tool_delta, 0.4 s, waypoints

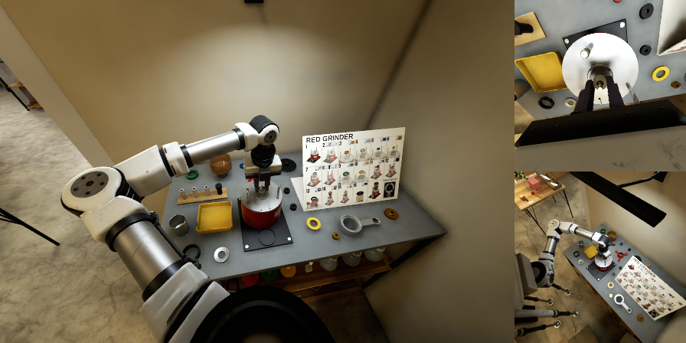R 15 475 418, 0 100 -1, 99 0 17, 23. Base. Head 4 44. Camera 631, 0 69 72, 100 0 0

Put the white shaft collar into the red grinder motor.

R500500520500500500491 B500500500
